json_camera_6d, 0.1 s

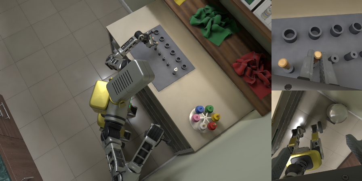R 86 258 1174, -1 32 95, -24 92 -32, 110. L 169 -389 1779, 68 10 72, 19 93 -32, 12. Base. Camera 1666, 1 -32 -95
{"right": {"position": [0.086, 0.258, 1.174], "rotation": [0.972, 0.225, -0.067, -0.235, 0.919, -0.317], "gripper": 0.110}, "left": {"position": [0.169, -0.389, 1.779], "rotation": [0.703, -0.355, -0.616, 0.193, 0.929, -0.315], "gripper": 0.012}, "base": [0.000, 0.000, 0.000]}

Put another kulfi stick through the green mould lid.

{"right": {"position": [0.086, 0.258, 1.174], "rotation": [0.972, 0.225, -0.067, -0.235, 0.919, -0.317], "gripper": 0.110}, "left": {"position": [0.170, -0.400, 1.748], "rotation": [0.703, -0.355, -0.616, 0.193, 0.929, -0.315], "gripper": 0.000}, "base": [0.000, 0.000, 0.000]}
